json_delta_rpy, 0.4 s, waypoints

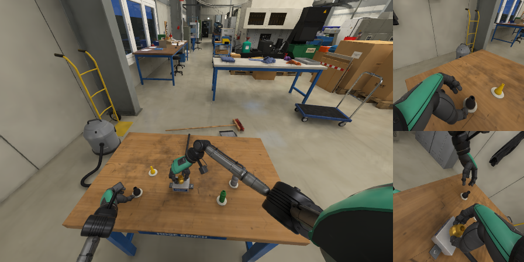R 479 -73 825, 0 0 -100, 11 99 0, 23, tips 15 25 124, 24 62 126, 6 64 125, -10 43 56, -22 42 51. L 479 168 828, 45 -43 -78, -70 -72 0, 43, tips 15 -18 124, 24 -76 125, 7 -76 125, -10 -40 66, -22 -39 60. Camera 100 -27 1416, 75 -25 -61, -30 -95 1

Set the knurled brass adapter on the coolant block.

{"right": {"position": {"x": 0.1, "y": -0.4, "z": -3.0}, "rotation": {"roll": -0.2, "pitch": 0.0, "yaw": -4.0}, "grip": 0.08, "thumb": {"thumb_x": 1.4, "thumb_y": 12.4, "thumb_z": -3.0}, "index": {"index_x": -1.3, "index_y": -7.1, "index_z": -2.5}, "middle": {"middle_x": -0.1, "middle_y": -4.9, "middle_z": -2.0}, "ring": {"ring_x": -0.1, "ring_y": -0.7, "ring_z": 0.4}, "little": {"little_x": 0.3, "little_y": 0.0, "little_z": -0.1}}, "left": {"grip": 0.45, "thumb": {"thumb_x": 0.1, "thumb_y": 0.3, "thumb_z": 0.0}, "index": {"index_x": 0.0, "index_y": 0.4, "index_z": 0.1}, "middle": {"middle_x": -0.5, "middle_y": 0.5, "middle_z": 0.1}, "ring": {"ring_x": -0.1, "ring_y": -0.4, "ring_z": -0.1}, "little": {"little_x": 0.3, "little_y": -0.3, "little_z": -0.2}}}
